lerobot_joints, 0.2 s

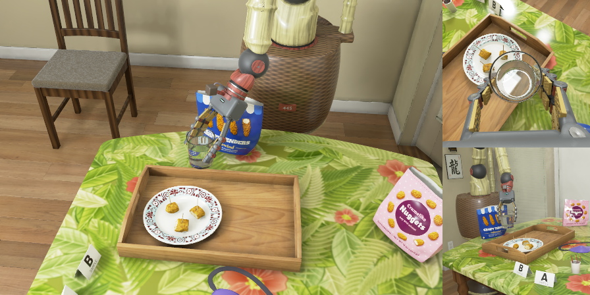R joints 16 19 33 110 -124 26 -24, 568 -254 899, 39 -49 -78, -77 -64 1, 75. Torso joints 251. Camera 1512 -92 1696, -77 -8 -64, -11 99 0
{"j1.pos": 15.6, "j2.pos": 18.7, "j3.pos": 33.2, "j4.pos": 110.2, "j5.pos": -124.3, "j6.pos": 26.0, "j7.pos": -24.3, "grip.pos": 57, "t1.pos": 250.7}

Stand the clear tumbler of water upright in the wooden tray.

{"j1.pos": 10.2, "j2.pos": 19.0, "j3.pos": 32.8, "j4.pos": 109.7, "j5.pos": -123.3, "j6.pos": 25.7, "j7.pos": -25.4, "grip.pos": 45, "t1.pos": 250.8}
